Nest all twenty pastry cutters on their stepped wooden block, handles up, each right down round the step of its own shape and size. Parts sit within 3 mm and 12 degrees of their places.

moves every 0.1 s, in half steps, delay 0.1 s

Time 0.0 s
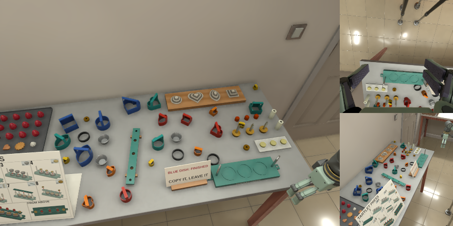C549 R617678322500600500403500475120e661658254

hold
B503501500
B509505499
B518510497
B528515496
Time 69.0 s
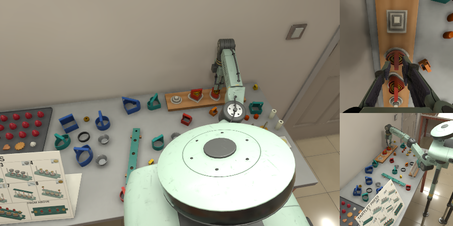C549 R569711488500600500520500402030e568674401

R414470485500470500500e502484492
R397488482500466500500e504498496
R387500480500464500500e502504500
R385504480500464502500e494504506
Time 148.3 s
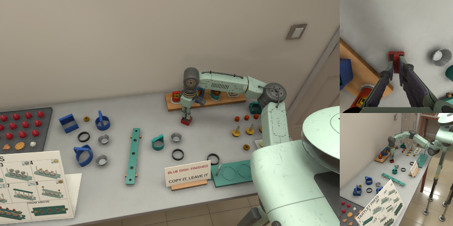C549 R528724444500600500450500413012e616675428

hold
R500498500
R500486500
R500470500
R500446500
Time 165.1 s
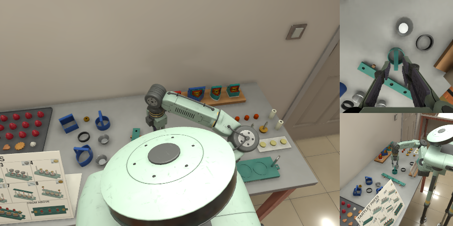C549 R491716405501600500558499419024e572673369

R500528500
R500522500
R500512500502500500488
R500506500500498500500
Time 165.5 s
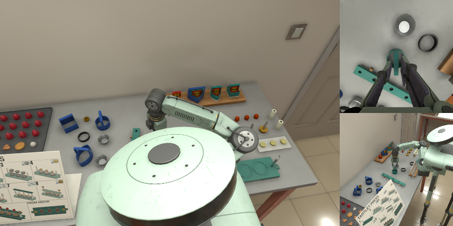C549 R491721405500600500558500419019e572675369

R500502500500496500500
hold
hold
R500484500
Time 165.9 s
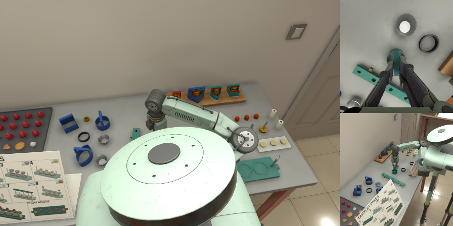C549 R491721405500600500560500420012e572676369

R500466500e496478496
R502440504e492466496
R504422512500502500500e490462498
R509412532500508500500e484460503
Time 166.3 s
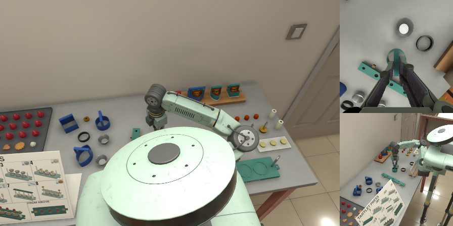C549 R492710406500600500559500419012e571670369

R518416555500516500500e480460507
R527436581500518500500e477470515
R533464597500518500500e477484523
R536484607500520500500e475494531
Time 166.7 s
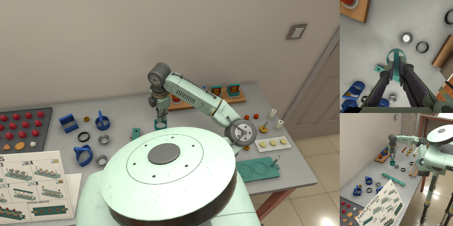C549 R496696422500600500549500413012e566664372

R536494609500520500500e471494535
R536498609502518498500e469496537
R538498611502518498500e463498543
R538498613502518498500e458500545
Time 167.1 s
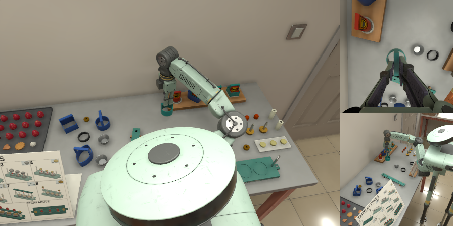C549 R504694445500600499537499407012e559663380

R538498613502518498500e452500546
R538498611502520498500e444500550
R534500605502518498500e438502550
R531506589504516498500e444504544
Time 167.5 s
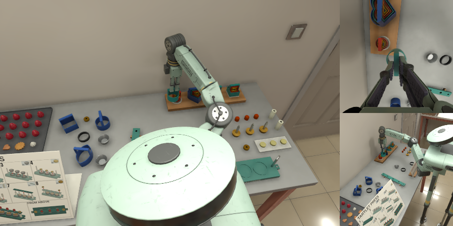C549 R511694467500600498524499403012e547663391

R526510573504512498500e451506536
R518514549502508498500
R509518528502506498500
R504514512
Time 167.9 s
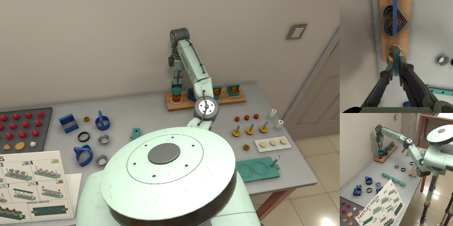C549 R515696478500600499518499402012e539665397

hold
hold
hold
R500518502
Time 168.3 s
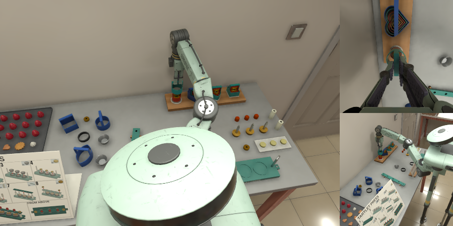C549 R515697479500600500517500402012e539665397

R500538502
R500550500
R502550500
R500544500e516518497
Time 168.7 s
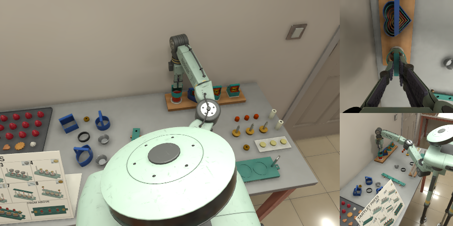C549 R515706479500600500517500402012e543670397

R500538500e512512496
R500530500
R502526500
R500518500
